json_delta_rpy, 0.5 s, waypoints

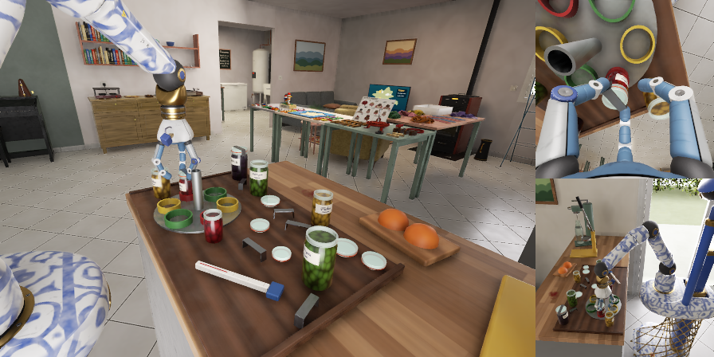R 448 261 97, 0 0 -100, -49 87 0, 48, tips 0 -33 146, 26 15 145, -29 17 146. Base. Camera 244 -432 366, 54 75 -38, 81 -58 3

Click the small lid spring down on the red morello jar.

{"arm": {"position": {"x": -0.4, "y": -0.6, "z": -4.8}, "grip": 0.32, "thumb": {"thumb_x": 0.0, "thumb_y": 1.9, "thumb_z": -0.7}, "index": {"index_x": 0.1, "index_y": 0.2, "index_z": 0.0}, "middle": {"middle_x": 1.7, "middle_y": -1.8, "middle_z": -0.7}}, "base": {"forward": 0.1, "left": 0.1, "turn_left": 0.0}}
